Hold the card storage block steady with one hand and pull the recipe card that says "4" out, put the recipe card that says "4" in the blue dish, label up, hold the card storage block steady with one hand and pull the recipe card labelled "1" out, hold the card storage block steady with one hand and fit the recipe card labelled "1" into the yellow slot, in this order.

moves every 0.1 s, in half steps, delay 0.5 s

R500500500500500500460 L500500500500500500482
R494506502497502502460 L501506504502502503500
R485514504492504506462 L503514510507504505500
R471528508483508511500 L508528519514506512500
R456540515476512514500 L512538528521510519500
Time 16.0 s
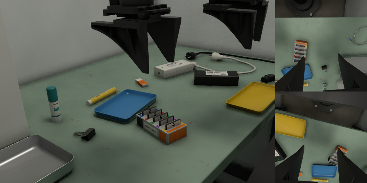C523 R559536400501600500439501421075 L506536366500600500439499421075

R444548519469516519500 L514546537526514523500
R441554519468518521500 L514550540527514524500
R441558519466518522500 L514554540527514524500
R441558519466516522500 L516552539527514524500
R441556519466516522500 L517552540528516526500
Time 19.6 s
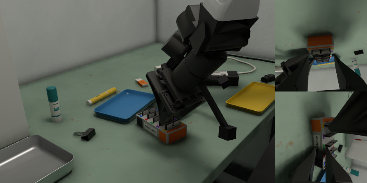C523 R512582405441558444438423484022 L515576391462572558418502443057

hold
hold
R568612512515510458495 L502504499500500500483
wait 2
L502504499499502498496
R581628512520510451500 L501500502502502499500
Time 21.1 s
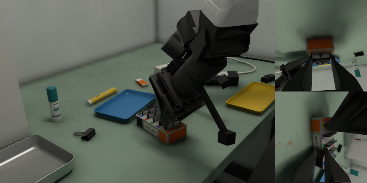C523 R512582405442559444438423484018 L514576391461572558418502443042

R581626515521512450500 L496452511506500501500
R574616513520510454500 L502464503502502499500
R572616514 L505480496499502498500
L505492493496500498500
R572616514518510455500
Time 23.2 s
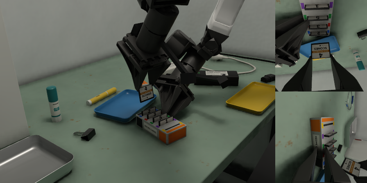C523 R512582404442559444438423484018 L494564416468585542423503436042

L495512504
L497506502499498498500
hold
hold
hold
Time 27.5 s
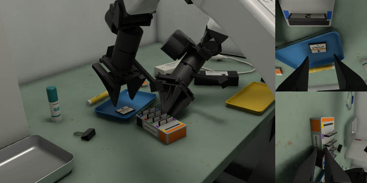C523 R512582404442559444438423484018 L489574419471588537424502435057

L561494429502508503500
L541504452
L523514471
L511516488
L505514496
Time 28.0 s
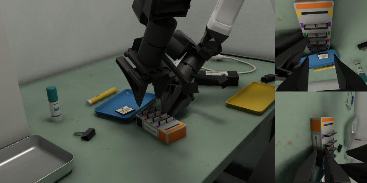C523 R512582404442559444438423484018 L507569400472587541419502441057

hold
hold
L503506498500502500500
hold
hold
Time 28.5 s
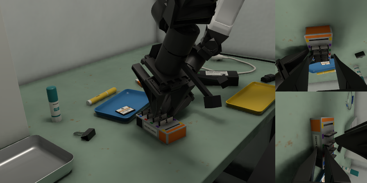C523 R512582405442559444438423484018 L511572395472586542418502443057

L504508499
L503514498
L503522498
L503528498
L503526498
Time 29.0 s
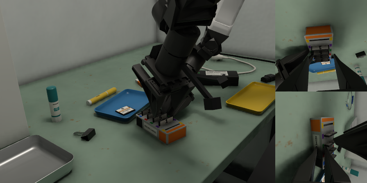C523 R512582404442559444438423484018 L511572396472586543418502443057

L503520498
L503512498
hold
hold
L503506498499500498483
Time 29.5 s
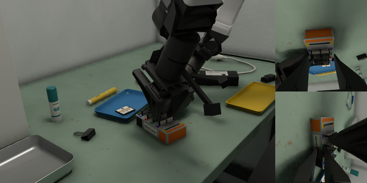C523 R512582404442559444438423484018 L511576395472586543418502443057

hold
hold
hold
R577620513520510454500 L502504499
R591638515522512447500 L501498504503500500497
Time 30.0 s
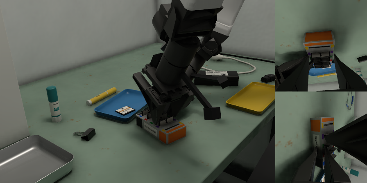C523 R512582404442559444438423484018 L511577395472586543418503443046

R607658519525512439500 L500490513505502503500
R615668519527512435500 L493478523511500504500
R619672518528512432500 L488464533515500506500
R620674519528514432500 L487454536
L492444535
R616668520527514435500 L494440531514500504500
R607658519525514439500 L495442522511500504500
R591638515522512447500 L496450514507500502500
R574618513517510454500 L499460506501500502500
R572614514517510454500 L506474495494500499500
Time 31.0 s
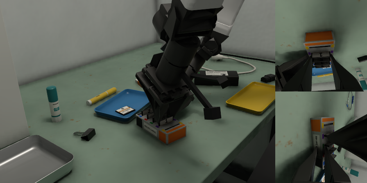C523 R512582404442559444438424483018 L511575396472586544418502443042

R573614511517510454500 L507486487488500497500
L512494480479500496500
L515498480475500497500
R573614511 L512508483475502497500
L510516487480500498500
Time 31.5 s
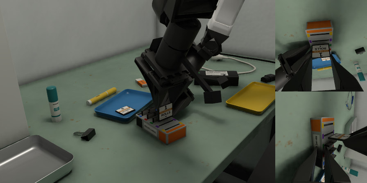C523 R512582405441558444439423483018 L511567396472585544418503443042

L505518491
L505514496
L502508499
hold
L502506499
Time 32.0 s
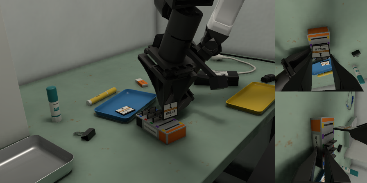C523 R512582404442559444439423483018 L514567392475592529417495444042

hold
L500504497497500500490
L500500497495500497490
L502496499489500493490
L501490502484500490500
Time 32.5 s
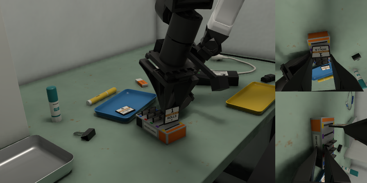C523 R512582404442559444439423483018 L514568391475593527417494444042

L500488503483498488500
L498498501485498491500
L497508500489498493500
L499514498
L499512498
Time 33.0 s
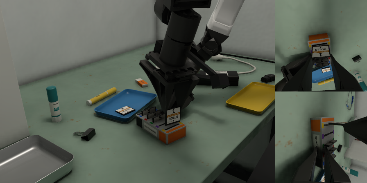C523 R512582404442559444439423483018 L514568391479596521417494444042

hold
L498504501
hold
hold
R592636516520512445500 L499508498
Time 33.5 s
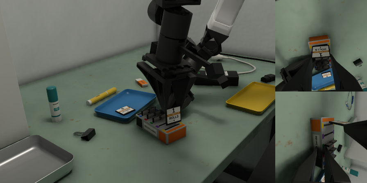C523 R512582404442559444439423483018 L514569391483598514417494444042

R610654520524512437500 L499512498
R616662518525512434500 L498516497
R622668518525512432500 L496520495
R623668517 L493518498
L491514505500500500500
L488512514504498502500
L488512520507498502500
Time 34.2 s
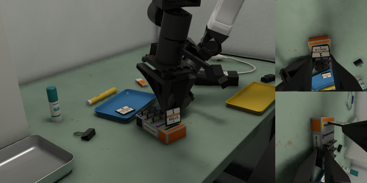C523 R512582405442559444438423483018 L514570391483598514417494444042

L497508518510500503500
L503506523517500505500
L513506523523500507500
L524504524529502508500
L529502523530502502500
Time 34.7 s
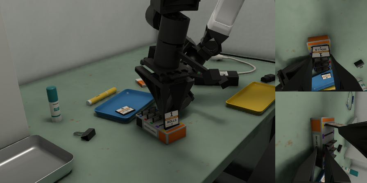C523 R512582405442559444438423483018 L513571392483597515418494443042

L527502522525504496500
R619662518523512433500 L526502520521504488500
R611654517521512437500 L525502516518504483500
R594636512519510447500 L522506508513504484500
R577616510517510454500 L517512499506502488500
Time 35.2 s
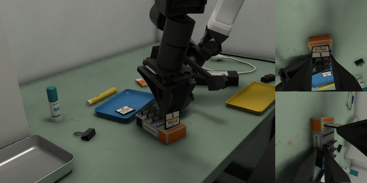C523 R512582405442559444438423483018 L515572392479595524418496443042

R575614514515510455500 L513520487498502491500
L513530474491500492500
L516544459485500491500
L520556445478500489500
R576614511 L523558436474500487500
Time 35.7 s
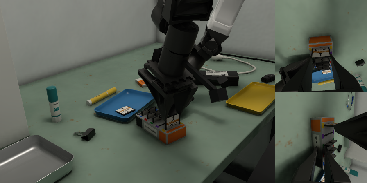C523 R512582404442558444439423483018 L515573391480593532418502443042

L525560429472500487500
L523550433474500490500
L520540441477500490500
L509526460485500494500
L505510481493500498500
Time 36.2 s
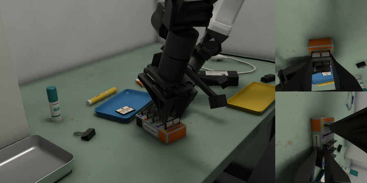C523 R512582405442559444439423483018 L514577390480593531418502442042

L501502494499500498500
L497494502503500500500
L498494504
hold
hold
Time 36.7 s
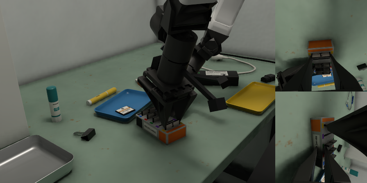C523 R512582405441559444439423483018 L514577391480593532418503442042

R576614511515510455507 L499494506503500500518
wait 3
R569602509513508459500 L498488504
R562590507511506463500 L497480502
R549568507509506473500 L496464498500500500500
R532538505505502483500 L491444495
R521512504501502492500 L483426491
R513492500499500496500 L476418489
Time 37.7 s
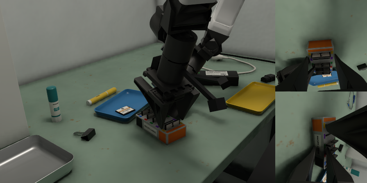C523 R512582405442559445438423483026 L514577391480593532418503442060

R514474504500500497500 L474424487
R522454515 L481440489
R531436526 L488460492
R540424534 L495478497
R542430533
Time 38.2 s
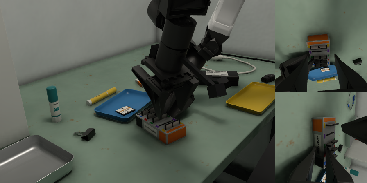C523 R512581405441558444439422484025 L511564389480593532419503442060

R538446526 L497492502
R527468514
R518486506
hold
hold
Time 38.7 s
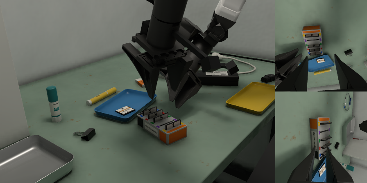C523 R520568411441559445439423483025 L509557387480593531419502442060

hold
hold
hold
hold
hold
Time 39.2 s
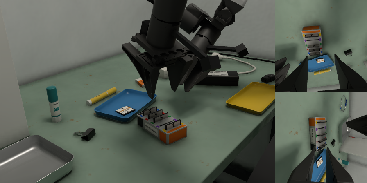C523 R523565413442559444438423483025 L509557387480593531419502442060

hold
hold
hold
hold
hold
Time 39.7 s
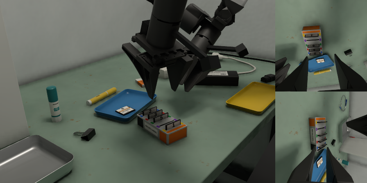C523 R523565413442559444438423483025 L509557387480593531419502442060

hold
hold
hold
hold
hold
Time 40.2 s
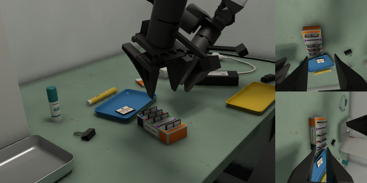C523 R523565413442559444438423483025 L509557387480593531419502442060

done
